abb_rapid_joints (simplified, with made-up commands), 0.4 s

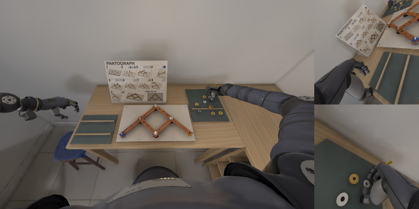R joints 67 59 -99 65 58 -28 51, 608 -511 6, 0 0 -100, 94 -33 0, 14, tips 17 26 106, 17 68 107, 6 44 74, -10 40 66, -22 39 60. L joints 97 81 -114 95 115 -42 -43, 502 413 151, 0 0 -100, -74 68 0, 41, tips 15 -19 124, 24 -75 125, 6 -75 125, -10 -40 65, -21 -39 59. Torso joints 738. Base. Head -9 53. Camera 124 -11 641, 60 -9 -80, -15 -99 0
T_ROB_R: MoveAbsJ [66.9,59.4,-99.5,65.1,58.1,-28.1,51.1], v10, fine, tool0;
T_ROB_R: g_MoveTo 14.1;
T_ROB_R: Set_thumb [17.0,26.5,106.3];
T_ROB_R: Set_index [17.2,67.6,107.4];
T_ROB_R: Set_middle [6.4,43.6,73.9];
T_ROB_R: Set_ring [-10.0,40.2,66.1];
T_ROB_R: Set_little [-21.5,38.6,59.9];
T_ROB_L: MoveAbsJ [96.6,80.6,-113.8,94.8,115.3,-42.0,-42.9], v10, fine, tool0;
T_ROB_L: g_MoveTo 41.1;
T_ROB_L: Set_thumb [14.9,-18.9,123.9];
T_ROB_L: Set_index [23.8,-75.1,125.3];
T_ROB_L: Set_middle [6.4,-74.9,125.2];
T_ROB_L: Set_ring [-9.5,-40.3,65.4];
T_ROB_L: Set_little [-21.0,-38.8,59.4];
Set_torso [737.8];
Set_base [0.0,0.0,0.0];
Set_head [-8.5,52.7];

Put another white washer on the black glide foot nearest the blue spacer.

T_ROB_R: g_MoveTo 8.4;
T_ROB_R: Set_thumb [18.0,29.5,106.3];
T_ROB_R: Set_index [18.5,59.8,107.6];
T_ROB_R: Set_middle [6.5,43.1,73.5];
T_ROB_R: Set_ring [-10.0,40.6,65.4];
T_ROB_R: Set_little [-21.3,38.6,60.0];
T_ROB_L: g_MoveTo 41.4;
T_ROB_L: Set_thumb [15.0,-18.7,123.9];
T_ROB_L: Set_index [23.8,-75.4,125.2];
T_ROB_L: Set_middle [6.4,-75.0,125.1];
T_ROB_L: Set_ring [-9.6,-40.3,65.2];
T_ROB_L: Set_little [-21.4,-39.5,58.7];
